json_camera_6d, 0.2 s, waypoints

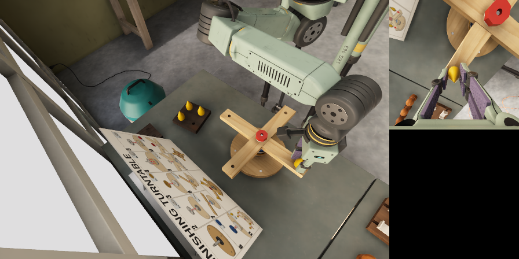R 281 85 544, 13 53 84, 25 -84 49, 24. Base. Camera 661, -14 -53 -84
{"arm": {"position": [0.281, 0.085, 0.544], "rotation": [-0.958, -0.147, 0.244, 0.253, -0.836, 0.487], "gripper": 0.024}, "base": [0.000, 0.000, 0.000]}

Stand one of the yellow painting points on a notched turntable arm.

{"arm": {"position": [0.281, 0.086, 0.546], "rotation": [-0.959, -0.147, 0.244, 0.252, -0.836, 0.487], "gripper": 0.017}, "base": [0.000, 0.000, 0.000]}
